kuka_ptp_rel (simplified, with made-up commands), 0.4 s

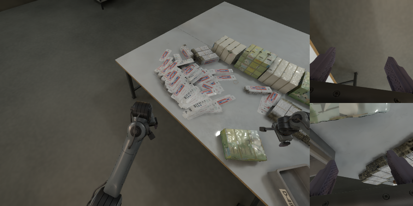R joints -1 72 -18 60 -57 -36 163, 268 -796 198, -14 -47 -87, 97 -25 -2, 94. L joints 21 -9 -35 92 11 -115 26, 463 -20 310, 0 0 -100, 0 100 0, 94. Torso joints 615. Base. Camera 225 -15 972, 49 -12 -86, -23 -97 0

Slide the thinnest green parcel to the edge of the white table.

R: PTP_REL {A1 -0.02, A2 -0.38, A3 0.19, A4 -1.20, A5 1.01, A6 0.27, A7 -0.04}
